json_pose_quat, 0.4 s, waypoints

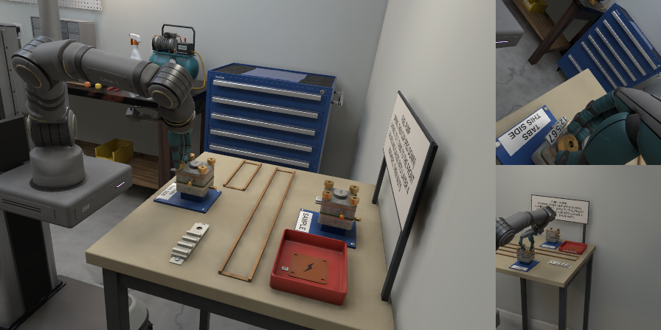R 463 -65 104, 0 0 -100, -18 98 0, 22, tips 13 22 104, 18 56 106, 3 56 105. Base. Camera 788 -735 420, -22 89 -39, 96 28 9
{"arm": {"position": [0.463, -0.065, 0.104], "rotation": [0.002, -0.089, 0.996, 0.001], "gripper": 0.022, "thumb": [0.013, 0.022, 0.104], "index": [0.018, 0.056, 0.106], "middle": [0.003, 0.056, 0.105]}, "base": [0.000, 0.000, 0.000]}

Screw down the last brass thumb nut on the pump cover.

{"arm": {"position": [0.463, -0.065, 0.102], "rotation": [0.000, -0.028, 1.000, 0.002], "gripper": 0.009, "thumb": [0.013, 0.027, 0.104], "index": [0.018, 0.048, 0.106], "middle": [0.003, 0.049, 0.105]}}
